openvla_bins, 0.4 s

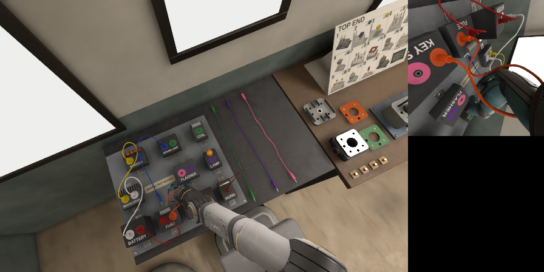R -82 176 801, 11 -33 94, -95 24 20, 9, tips 15 24 90, 15 55 91, 6 36 62. Base. Camera 901, -6 -36 -93

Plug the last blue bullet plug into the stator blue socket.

128 126 127 137 128 130 29 128 128 128 128 128 128 128 128 128 128 128 128
